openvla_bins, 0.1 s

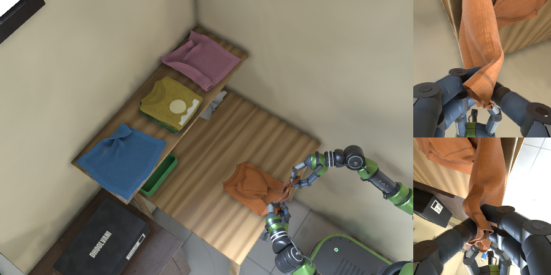R 338 170 1613, -64 64 44, 75 65 15, 0, tips 0 -7 146, 12 5 147, -12 5 147. L 271 256 1573, 23 -45 86, -74 -65 -15, 0, tips 0 7 146, 12 -5 147, -12 -5 148. Base. Camera 2493, -4 -44 -90

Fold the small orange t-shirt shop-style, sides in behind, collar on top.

124 125 129 125 132 126 0 128 128 128 128 128 128 128 128 128 124 125 128 125 133 127 0 128 128 128 128 128 128 128 128 128 128 128 128
